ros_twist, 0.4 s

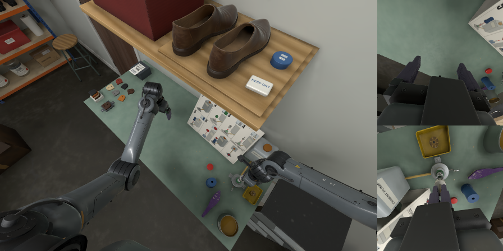R 410 -217 129, 0 0 -100, -94 34 0, 9. L 553 325 208, 0 0 -100, 0 -100 0, 94. Base. Camera 217 23 935, 40 16 -90, 37 -93 0

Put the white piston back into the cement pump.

right_twist: {linear: {x: -0.002, y: -0.009, z: -0.018}, angular: {x: 0.00, y: 0.00, z: 0.00}}
right_gripper: {position: 0.000}
left_twist: {linear: {x: 0.000, y: 0.000, z: 0.000}, angular: {x: 0.00, y: 0.00, z: 0.00}}
left_gripper: {position: 0.094}
cmd_vel: {linear: {x: 0.000, y: 0.000}, angular: {z: 0.000}}
